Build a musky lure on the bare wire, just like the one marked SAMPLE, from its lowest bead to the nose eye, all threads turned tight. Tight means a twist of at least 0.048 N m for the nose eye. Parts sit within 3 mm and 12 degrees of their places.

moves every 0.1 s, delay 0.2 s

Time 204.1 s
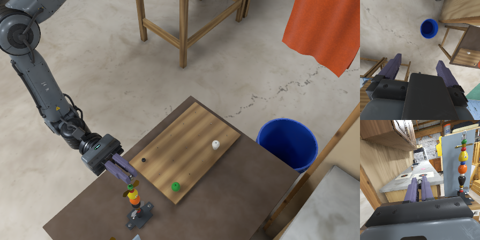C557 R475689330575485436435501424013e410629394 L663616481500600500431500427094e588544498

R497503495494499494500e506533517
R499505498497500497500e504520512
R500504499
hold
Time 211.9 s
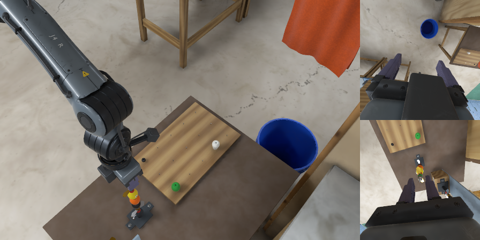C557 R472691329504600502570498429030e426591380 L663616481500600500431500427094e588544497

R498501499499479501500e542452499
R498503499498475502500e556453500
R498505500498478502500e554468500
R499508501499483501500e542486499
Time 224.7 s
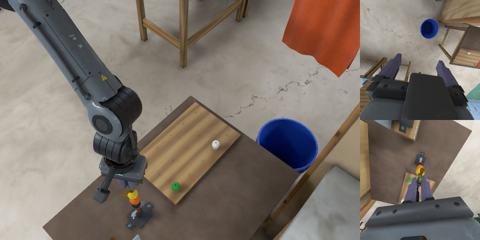C557 R472697329500600500405500531012e434585377 L663616482500600500431500427094e588544497

R499500499500551500500
R499500499500551500500
R499500499500551500500
R499499499500552500500
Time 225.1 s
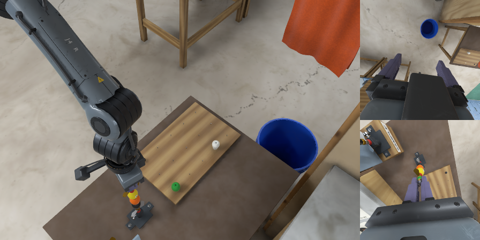C557 R472697329500600500455500589012e431589378 L663616482500600500431500427094e588544497

R499499500500552500500
R499499500500551500500
R499499500500551500500
R499499500500551500500e501498500
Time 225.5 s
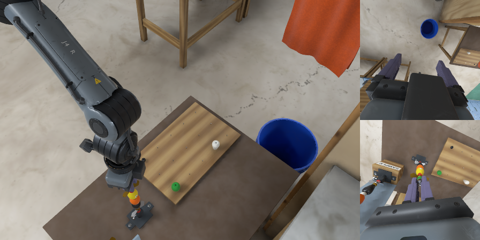C557 R472697329500600500533500594012e429592378 L663616482500600500431500427094e588544497

R499499500501551500500
R499499500501551500500
R500499500500551500500
R500499500500551500500
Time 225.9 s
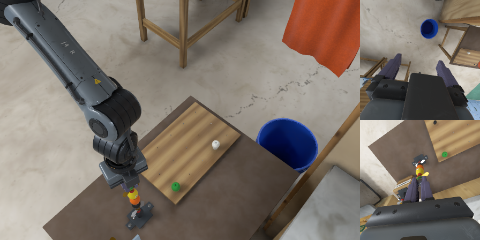C557 R472697329500600500590500543012e429593378 L663616481500600500431500427094e588544498

R500499500500539500500
R500499500500518500500
hold
hold
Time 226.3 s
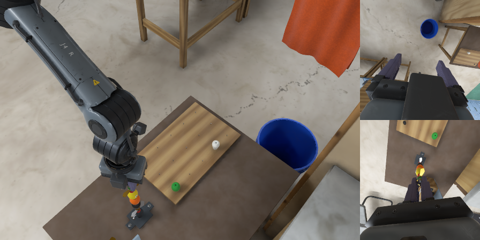C557 R472698329500600500596500473012e428594378 L663616481500600500431500427094e588544498

R500499500500500500514
hold
hold
hold
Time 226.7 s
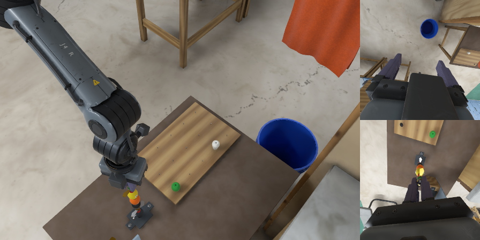C557 R472698329500600500595500469012e428594378 L663616481500600500431500427094e588544498

hold
hold
R500501500500496500500
R500500500500478500500
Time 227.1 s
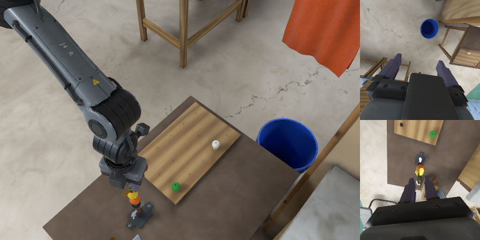C557 R472697329500600500595500469026e428594378 L663616481500600500431500427094e588544498

R500500500500459500500
R500500500500450500500
R500500500500449500500
R500500500500449500500
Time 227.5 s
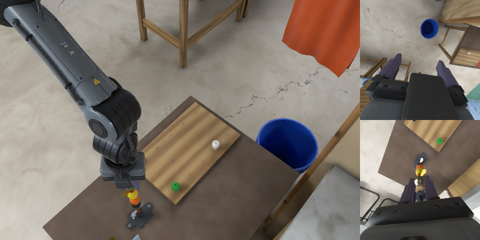C557 R472697329500600500599500512026e429593378 L663616481500600500431500427094e588544497

R500500500500449500500
R500499500500449500500
R500500500500449500500
R500500500500449500500e503493500
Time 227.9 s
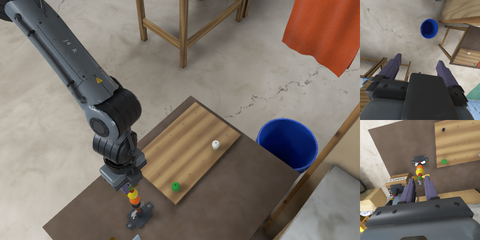C557 R472697329500600500561500579026e431590378 L663616481500600500431500427094e588544498

R500500500500449500500
R501500500499449500500
R500500500499449500500
R499500500500449500500
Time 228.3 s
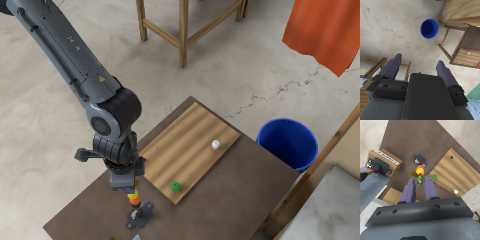C557 R472697329500600500486500599026e433586377 L663616481500600500431500427094e588544497

R500499500500448500500
R500499500500449500500
R500500500500449500500
R500500500500449500500
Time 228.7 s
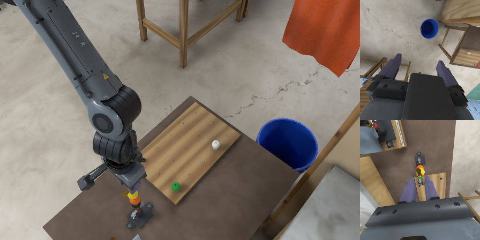C557 R472697329500600500419500559026e437581377 L663616481500600500431500427094e588544497

R500500500499449500500
R500500500499449500500
R500500500500449500500
R500500500500449500500
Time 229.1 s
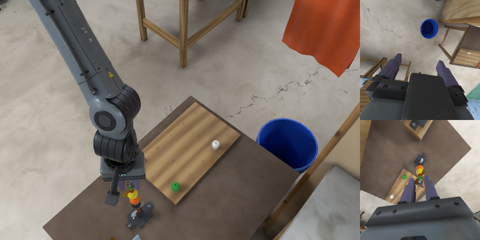C557 R472697329500600500401500484026e443575377 L663616481500600500431500427094e588544497

R500500500500449500500
R500500501500449500500
R500500500500449500500
R500500500500449500500e511496500
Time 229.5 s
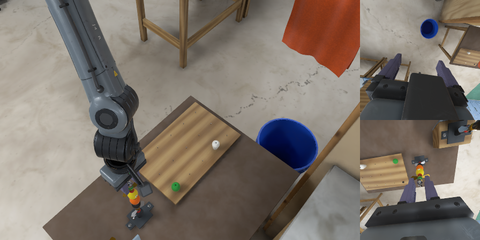C557 R472697329500600500442500418026e451571377 L663616481500600500431500427094e588544497

R500500500500449500500e502499500
R499500500500449500500e499500500
R499500500500449500500e498501500
R500500500500449500500e502500500
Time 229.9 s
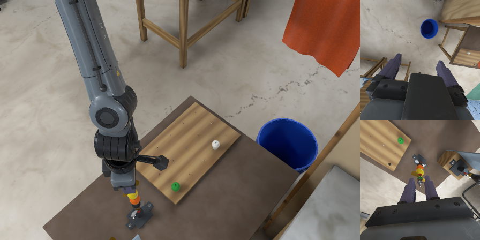C557 R472697329500600500518500402026e456568377 L663616481500600500431500427094e588544497

R500500500500449500500
R500500500500449500500
R501500500500453500500
R500500500500471500500
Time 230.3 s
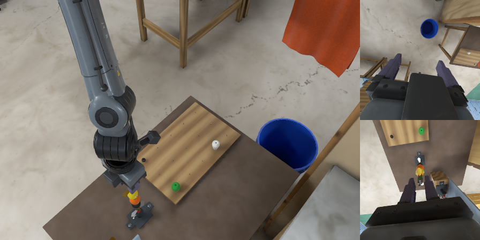C557 R472697329500600500583500444026e458568377 L663616481500600500431500427094e588544497

R500500500500490500500
hold
R500500500500501500480
hold
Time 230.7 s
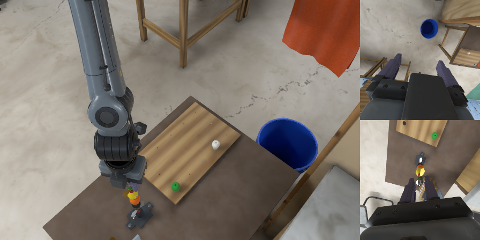C557 R472697329500600500597500477026e464567378 L663616481500600500431500427094e588544497

R500500500500500500500
hold
hold
hold
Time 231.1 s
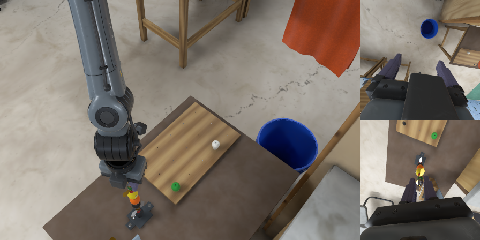C557 R472697329500600500597500477015e464567378 L663616481500600500431500427094e588544497

R500500500500504500500
R500500500500522500500
R500500500500541500500
R500500500500550500500
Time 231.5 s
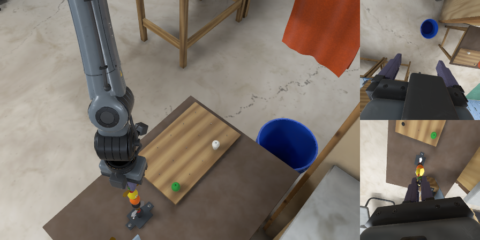C557 R472697329500600500595500469012e463567378 L663616481500600500431500427094e588544497

R500500500500551500500
R500500500500551499500
R500500500500551499500
R500500500500551500500
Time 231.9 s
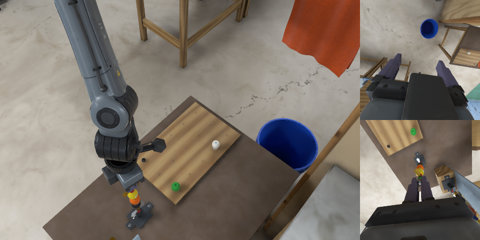C557 R472697329500600500548500412012e455569377 L663616481500600500431500427094e588544497

R500500500500551500500
R500500500500551500500
R500500500500551500500
R500500500500551500500
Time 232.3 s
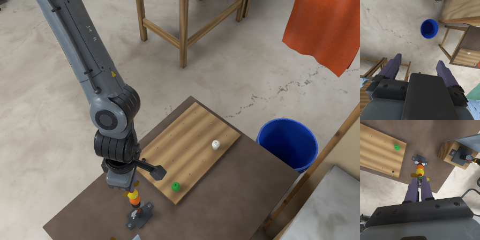C557 R472697329500600500471500404012e446573377 L663616481500600500431500427094e588544497

R500500500500551499500
R500500500500551499500
R500500500500551500500
R500500500500551500500
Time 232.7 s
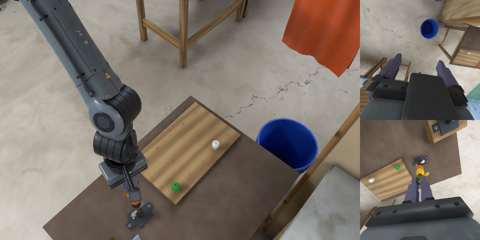C557 R472697329500600500412500453012e439579377 L663616481500600500431500427094e588544497

R500499500500551500500
R500499500500551500500
R500499500500551500500
R500499500500551500500
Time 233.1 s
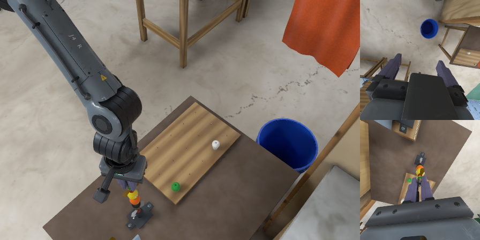C557 R472697329500600500405500530012e434584377 L663616481500600500431500427094e588544497

R500499500500552500500
R500499500500552499500
R500499500500551499500
R500499500501551500500
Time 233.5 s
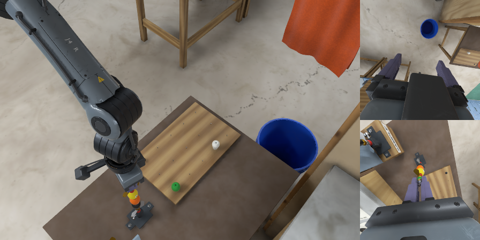C557 R472698329500600499455500590012e431589378 L663616482500600500431500427094e588544497

R500499500501551500500
R500499500500551500500
R500499500500551500500
R500499500500551500500
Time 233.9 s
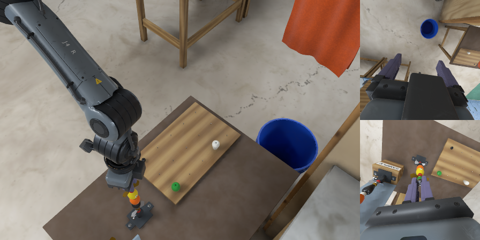C557 R472698329500600500532500595012e430592378 L663616481500600500431500427094e588544497

R500499500500551499500e501497500
R500499500500551499500
R500499500500552500500
R500499500500552500500
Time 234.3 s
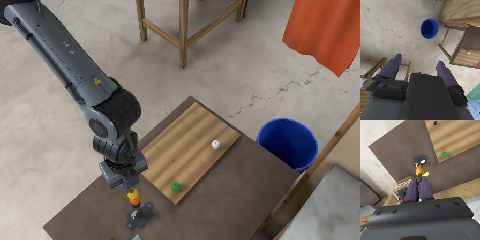C557 R472698329500600500590500544012e429592378 L663616481500600500431500427094e588544497

R500499500500548500500
R500500500500530499500
hold
hold
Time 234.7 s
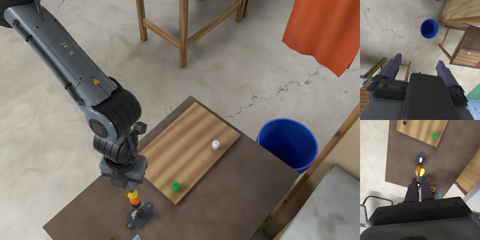C557 R472697329500600500596500473012e429594378 L663616481500600500431500427094e588544497

hold
hold
hold
R500501500
hold
hold
R500501500500500500520
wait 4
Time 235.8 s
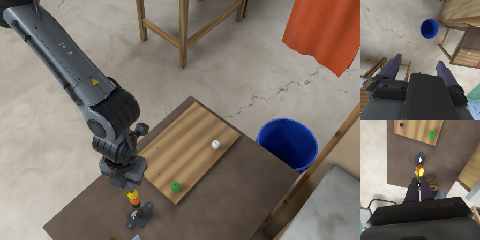C557 R472697329500600499595499470012e428594378 L663616481500600500431500427094e588544497

hold
R500495500
R500487500
R500479505500500500528
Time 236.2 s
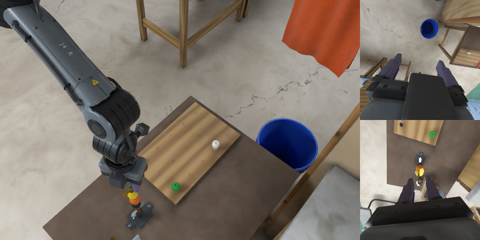C557 R472697329500600499595499470032e428594378 L663616481500600500431500427094e588544497

R499471514
R499474519
R499485515
R499494512
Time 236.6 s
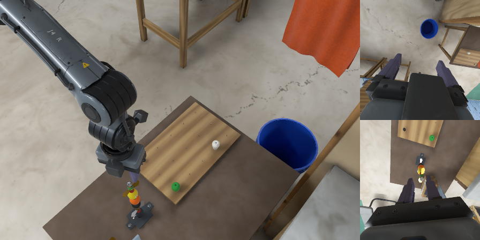C557 R472687333501600499595499470032e423594381 L663616481500600500431500427094e588544497

R499496511
R499496511
R500495510
R499495510
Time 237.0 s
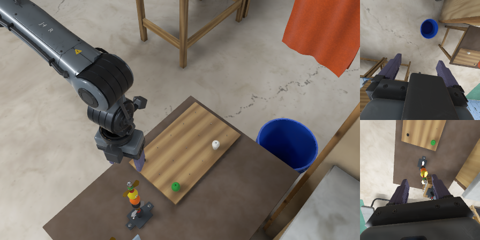C557 R472684338501600499595499470060e418598384 L663616481500600500431500427094e588544497

R499495510e495499503 Le499500500
R500496510e497493503 Le499500500
R500495510e496492503 Le499500500
R499496511e496493504 Le499500500
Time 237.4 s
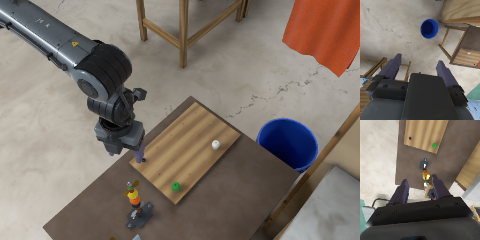C557 R472682343500600499595499470060e415601386 L663616482500600500431500427094e588544497

R499497508e497496503
R499499503e500497501
Re501498500
hold
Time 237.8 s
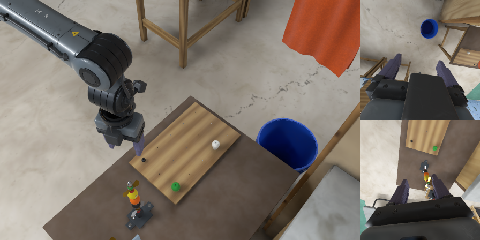C557 R471680346500600499595499470060e413598387 L663616481500600500431500427094e587543497

hold
hold
hold
hold
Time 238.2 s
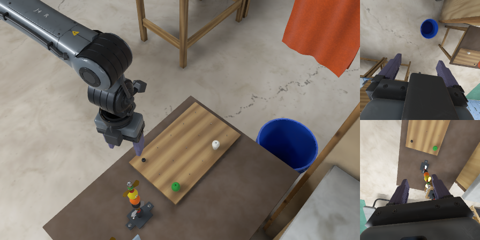C557 R471680346500600499595500470060e413597387 L663616481500600500431500427094e588544498

hold
hold
hold
hold
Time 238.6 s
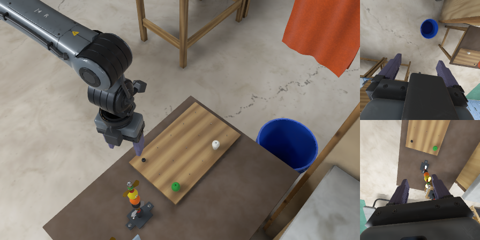C557 R471680346500600500595500470060e413597387 L663616481500600500431500427094e588544498

done
